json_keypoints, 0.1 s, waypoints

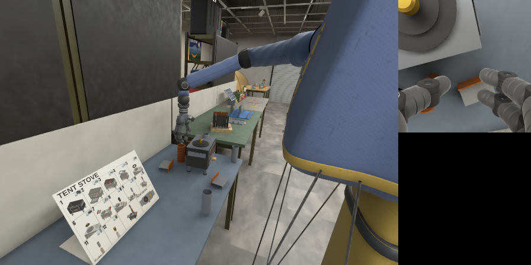R 789 -401 231, -6 9 -99, 14 99 9, 37, tips 0 -30 176, 15 29 178, -15 29 178. Base. Camera 181 664 721, 39 -85 -34, -90 -43 5
{"arm": {"points": [796.2, -411.8, 350.0, 785.2, -428.4, 228.3, 793.3, -372.7, 233.1], "thumb": [0.0, -30.3, 176.1], "index": [15.2, 28.9, 178.1], "middle": [-15.2, 28.5, 177.9]}, "base": [0.0, 0.0, 0.000]}

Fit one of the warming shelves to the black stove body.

{"arm": {"points": [824.9, -394.5, 328.0, 802.2, -403.7, 207.0, 837.4, -358.3, 210.7], "thumb": [0.0, -30.4, 176.1], "index": [15.2, 28.8, 178.2], "middle": [-15.2, 29.0, 178.0]}}
